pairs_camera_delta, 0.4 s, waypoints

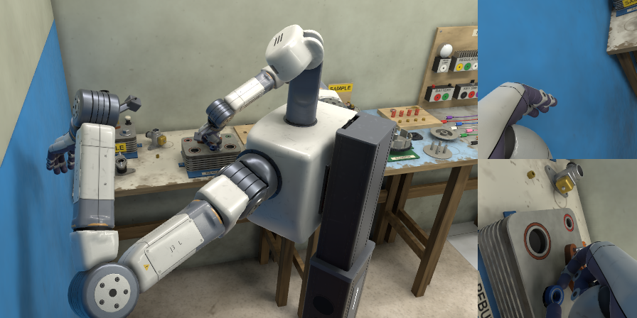R -89 -39 1603, 28 69 67, -71 -33 63, 9, tips 18 30 106, 18 63 108, 7 44 65, -10 42 57, -22 41 52. L -339 35 964, -3 85 52, 79 34 -51, 96, tips 15 12 123, 21 -106 124, 4 -106 125, -13 -107 122, -28 -104 102. Base. Camera 879, 3 -86 -52

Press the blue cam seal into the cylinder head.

R: position x=+3 y=+3 z=+0 rotation rx=-0.1 ry=+0.0 rz=-0.1 grip=-4 thumb thumb_x=+0 thumb_y=+1 thumb_z=-1 index index_x=+1 index_y=-5 index_z=-2 middle middle_x=+0 middle_y=+0 middle_z=+0 ring ring_x=+0 ring_y=+0 ring_z=+0 little little_x=+0 little_y=+0 little_z=+0 | L: position x=+0 y=+0 z=+0 | base forward=+0 left=+0 turn_left=+0.0
